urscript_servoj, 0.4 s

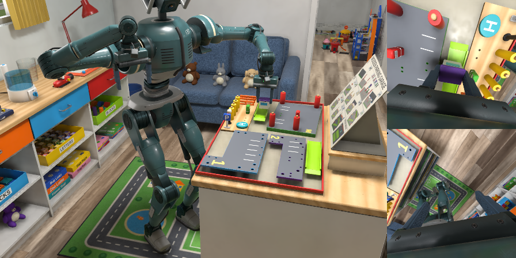R joints 139 86 -101 138 -58 112 -111, 239 -313 347, 0 -1 -100, -19 -98 1, 110. L joints 57 78 -72 121 -103 81 -19, 355 338 110, 1 -1 -100, -88 -47 0, 51. Torso joints 392. Base. Camera 1329 -993 800, -66 59 -46, 68 74 -3
servoj([2.4270, 1.4996, -1.7705, 2.4154, -1.0157, 1.9507, -1.9298]) # right
rq_move(0) # right
servoj([1.0035, 1.3593, -1.2604, 2.1135, -1.7980, 1.4088, -0.3296]) # left
rq_move(137) # left
set_torso([0.392])
set_base([0.000, 0.000, 0.0000])

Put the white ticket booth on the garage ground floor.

servoj([2.4281, 1.4980, -1.7694, 2.4142, -1.0135, 1.9518, -1.9289]) # right
servoj([1.0847, 1.3613, -1.3384, 1.9994, -1.7593, 1.3843, -1.0324]) # left
rq_move(160) # left
set_base([0.000, 0.000, -0.0001])
